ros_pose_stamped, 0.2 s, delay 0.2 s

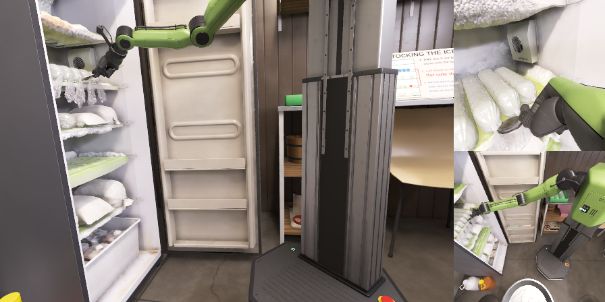R 518 -716 1023, 61 -26 -75, -31 -95 8, 0, tips 34 59 108, 19 42 115, 6 38 72, -10 38 58. Base. Camera 688 438 882, -57 -80 -19, -81 58 -5
pose: {position: {x: 0.5176, y: -0.7165, z: 1.0226}, orientation: {x: 0.926, y: -0.134, z: 0.341, w: 0.091}}
gripper: {position: 0.0000}
thumb: {thumb_x: 0.0336, thumb_y: 0.0592, thumb_z: 0.1081}
index: {index_x: 0.0193, index_y: 0.0420, index_z: 0.1148}
middle: {middle_x: 0.0063, middle_y: 0.0377, middle_z: 0.0724}
ring: {ring_x: -0.0099, ring_y: 0.0378, ring_z: 0.0581}
base: {forward: 0.0000, left: 0.0000, turn_left: 0.000}

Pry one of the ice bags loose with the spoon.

pose: {position: {x: 0.5201, y: -0.7190, z: 1.0120}, orientation: {x: 0.913, y: -0.125, z: 0.378, w: 0.082}}
thumb: {thumb_x: 0.0242, thumb_y: 0.0547, thumb_z: 0.1123}
index: {index_x: 0.0198, index_y: 0.0392, index_z: 0.1131}
middle: {middle_x: 0.0065, middle_y: 0.0378, middle_z: 0.0715}
base: {forward: 0.0002, left: 0.0000, turn_left: 0.002}
